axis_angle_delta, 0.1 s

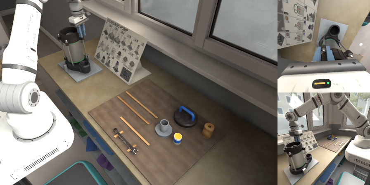R 543 436 240, 0 1 -100, -95 -31 -1, 18. Base. Camera 45 -650 809, 49 55 -68, 74 -67 -1

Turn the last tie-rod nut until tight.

position: 0.2 0.1 0.0; rotation: 0.00 0.00 1.00 26.0
base: 0.0 0.0 0.0
